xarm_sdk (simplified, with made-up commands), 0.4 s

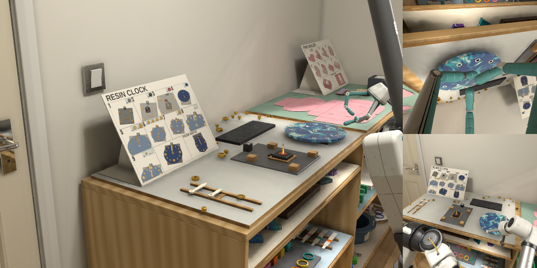R 426 -463 904, 57 32 -76, 28 79 54, 16, tips 0 13 191, 14 8 146, -13 7 146. Base. Camera -227 1236 1418, 60 -74 -30, -78 -63 0
arm.set_servo_cartesian([426.3, -463.5, 904.4, 144.5, 21.1, 146.2])
arm.set_gripper_position(80)
arm.move_thumb(0.0, 12.8, 190.7)
arm.move_index(13.7, 7.7, 145.8)
arm.move_middle(-13.4, 7.5, 146.2)
base.move(0.0, 0.0, 0.0)

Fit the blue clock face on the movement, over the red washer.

arm.set_servo_cartesian([419.2, -491.3, 899.5, 137.0, 9.4, 129.2])
arm.move_thumb(0.0, 13.0, 190.6)
arm.move_index(13.9, 8.1, 146.5)
arm.move_middle(-13.5, 7.6, 146.1)
